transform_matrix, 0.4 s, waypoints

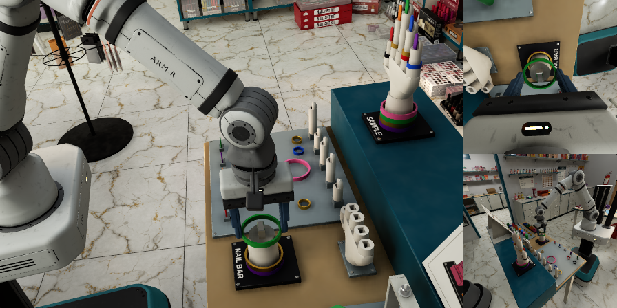R 521 -265 91, 0 1 -100, -99 14 0, 67. Camera 430 -781 649, 9 79 -60, 97 -20 -12
matrix: -0.138 -0.990 0.000 0.521 -0.990 0.138 0.010 -0.265 -0.010 0.002 -1.000 0.091; gripper: 0.067

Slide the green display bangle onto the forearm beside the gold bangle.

matrix: -0.137 -0.991 0.001 0.520 -0.990 0.137 0.008 -0.264 -0.009 0.000 -1.000 0.042; gripper: 0.063
